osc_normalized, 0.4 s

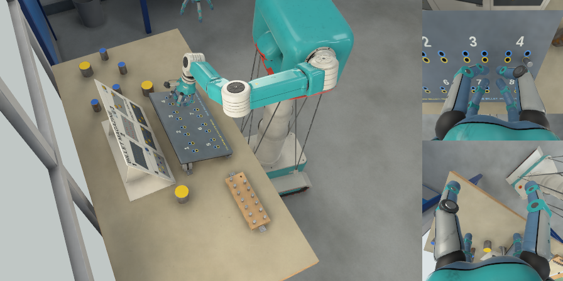R 322 -399 216, 0 0 -100, 0 100 0, 126, tips 0 -73 123, 72 0 123, 0 72 123, -72 0 123. L 502 49 128, 31 5 -95, 78 -58 23, 21, tips 0 17 123, 17 0 123, 0 -18 123, -18 0 123. Base. Camera 626 998 1303, -14 -52 -84, -97 26 0

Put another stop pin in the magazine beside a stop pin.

[0.000, 0.000, 0.000, 0.000, 0.000, 0.000, -1.00, 0.000, 0.000, 0.000, 0.000, 0.000, 0.000, 0.000, 0.000, 0.000, 0.000, 0.000, 0.000, -0.202, 0.573, -0.054, -0.022, 0.121, -0.001, 0.66, 0.000, 0.000, 0.000, 0.000, 0.000, 0.000, 0.000, 0.000, 0.000, 0.000, 0.000, 0.000, 0.000, 0.000, 0.000]
